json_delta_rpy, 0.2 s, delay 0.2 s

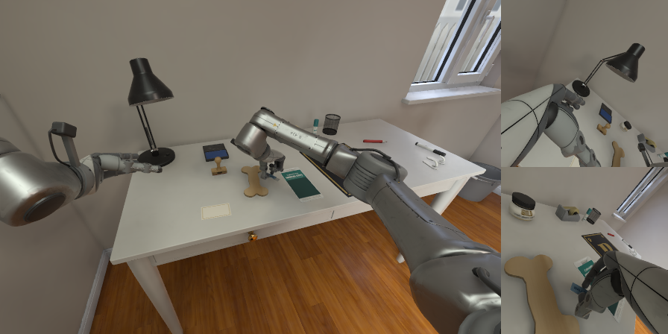R 741 -288 49, 2 -4 -100, 42 -91 5, 2, tips 17 37 123, 19 64 124, 7 47 74, -11 44 65. L 621 98 259, 45 -80 -40, -79 -56 24, 104, tips 9 10 133, 25 -112 135, 6 -113 135, -11 -113 131. Camera 140 -26 541, 79 -24 -57, -29 -96 0

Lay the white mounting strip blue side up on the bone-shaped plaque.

{"right": {"position": {"x": 14.1, "y": 15.7, "z": -6.8}, "rotation": {"roll": 0.1, "pitch": 0.1, "yaw": -7.8}, "grip": 0.00}, "left": {"position": {"x": 0.1, "y": 0.3, "z": 0.0}}}
